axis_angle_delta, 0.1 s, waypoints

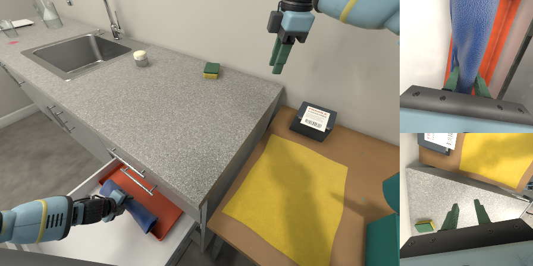R 649 -134 627, 0 1 -100, -100 -1 0, 36. L 449 364 64, 49 -13 -86, 76 -42 50, 33. Base. Head 7 47. Camera 195 10 831, 68 8 -73, 12 -99 0

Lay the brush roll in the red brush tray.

right position: 0.0 0.0 0.0
left position: 3.3 -1.8 -1.6; rotation: 0.48 0.87 0.04 2.4; gripper: 3.1
base: 0.0 0.0 0.0
head: 0.0 0.2
